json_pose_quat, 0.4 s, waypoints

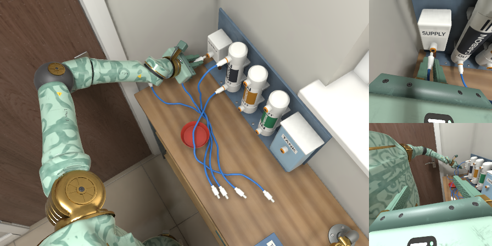R 310 -88 366, -21 98 -7, 98 21 3, 110. L 516 602 137, 79 22 -58, 10 -97 -23, 14. Base. Camera 248 21 1103, 12 37 -92, 90 -43 -6
{"right": {"position": [0.310, -0.088, 0.366], "rotation": [0.524, -0.453, -0.574, -0.437], "gripper": 0.110}, "left": {"position": [0.516, 0.602, 0.137], "rotation": [0.127, -0.888, 0.008, -0.441], "gripper": 0.014}, "base": [0.000, 0.000, 0.000]}

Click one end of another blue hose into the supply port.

{"left": {"position": [0.520, 0.600, 0.135], "rotation": [0.127, -0.889, 0.007, -0.440], "gripper": 0.000}}
